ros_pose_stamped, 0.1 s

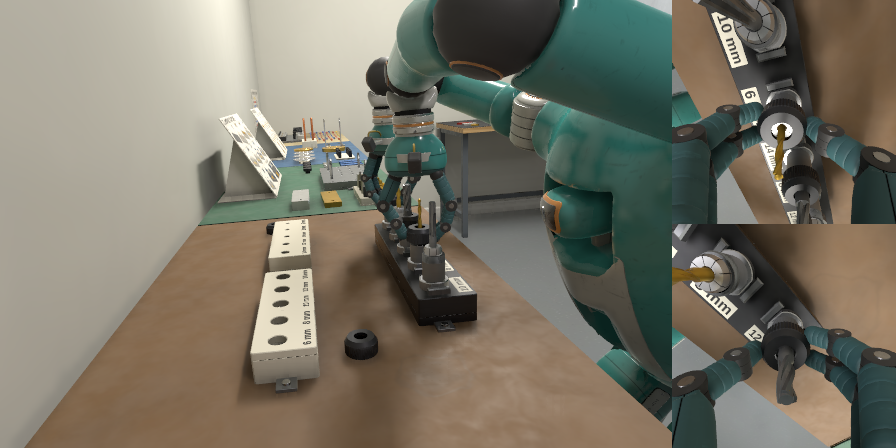R 370 -275 963, -1 0 -100, 77 -63 -1, 32, tips 0 -25 145, 12 25 146, -12 24 146. L 373 -42 962, -2 0 -100, 96 -29 -2, 33, tips 0 25 145, 12 -25 146, -12 -25 146. Base. Camera 541 636 1175, -6 -96 -27, -99 8 -7
right_pose: {position: {x: 0.3696, y: -0.2753, z: 0.9631}, orientation: {x: -0.904, y: -0.428, z: 0.003, w: 0.002}}
right_gripper: {position: 0.0325}
right_thumb: {thumb_x: 0.0000, thumb_y: -0.0251, thumb_z: 0.1450}
right_index: {index_x: 0.0115, index_y: 0.0245, index_z: 0.1462}
right_middle: {middle_x: -0.0115, middle_y: 0.0244, middle_z: 0.1462}
left_pose: {position: {x: 0.3733, y: -0.0420, z: 0.9620}, orientation: {x: -0.804, y: -0.594, z: 0.009, w: 0.008}}
left_gripper: {position: 0.0327}
left_thumb: {thumb_x: 0.0000, thumb_y: 0.0251, thumb_z: 0.1450}
left_index: {index_x: 0.0115, index_y: -0.0248, index_z: 0.1462}
left_middle: {middle_x: -0.0115, middle_y: -0.0246, middle_z: 0.1464}
base: {forward: 0.0000, left: 0.0000, turn_left: 0.000}

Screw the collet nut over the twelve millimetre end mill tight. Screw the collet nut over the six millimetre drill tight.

right_pose: {position: {x: 0.3693, y: -0.2754, z: 0.9633}, orientation: {x: -0.975, y: -0.222, z: 0.002, w: 0.003}}
right_gripper: {position: 0.0179}
right_thumb: {thumb_x: 0.0000, thumb_y: -0.0070, thumb_z: 0.1389}
right_index: {index_x: 0.0115, index_y: 0.0114, index_z: 0.1427}
right_middle: {middle_x: -0.0115, middle_y: 0.0104, middle_z: 0.1420}
left_pose: {position: {x: 0.3722, y: -0.0421, z: 0.9621}, orientation: {x: -0.915, y: -0.402, z: 0.007, w: 0.010}}
left_gripper: {position: 0.0180}
left_thumb: {thumb_x: 0.0000, thumb_y: 0.0042, thumb_z: 0.1370}
left_index: {index_x: 0.0115, index_y: -0.0088, index_z: 0.1411}
left_middle: {middle_x: -0.0115, middle_y: -0.0086, middle_z: 0.1414}
base: {forward: -0.0001, left: 0.0000, turn_left: 0.000}
